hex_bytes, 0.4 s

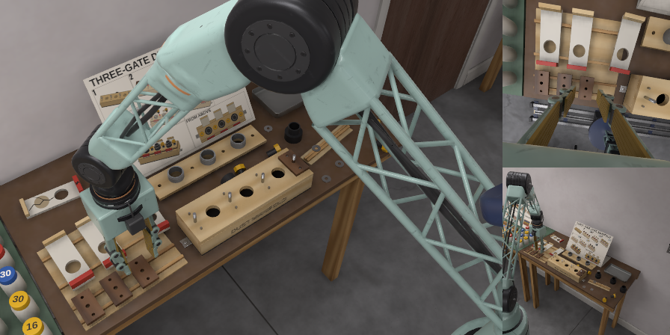R -238 1026 599, 1 100 0, 78 -1 63, 57. Camera 1117, 1 77 64, 100 -1 0

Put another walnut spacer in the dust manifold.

804803837800800800AD2
